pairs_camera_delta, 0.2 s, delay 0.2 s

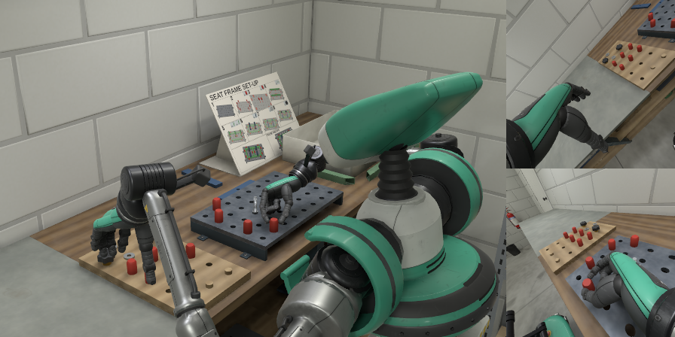R 55 136 1524, -9 89 -44, -99 -5 10, 12, tips 15 28 124, 15 65 125, 7 45 63, -10 43 56, -22 42 51. L -203 159 975, -1 92 40, 62 32 -72, 96, tips 15 12 123, 21 -106 124, 4 -106 125, -13 -107 122, -28 -104 102. Base. Camera 804, 1 -92 -40

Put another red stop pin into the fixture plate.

R: position x=+2 y=-37 z=-16 rotation rx=+0.0 ry=+0.0 rz=-0.1 grip=+11 thumb thumb_x=+0 thumb_y=-7 thumb_z=+0 index index_x=+0 index_y=+9 index_z=+0 middle middle_x=+0 middle_y=+0 middle_z=+6 ring ring_x=+0 ring_y=-2 ring_z=+6 little little_x=+1 little_y=-2 little_z=+5 | L: position x=+0 y=+0 z=+0 | base forward=+0 left=+0 turn_left=+0.0
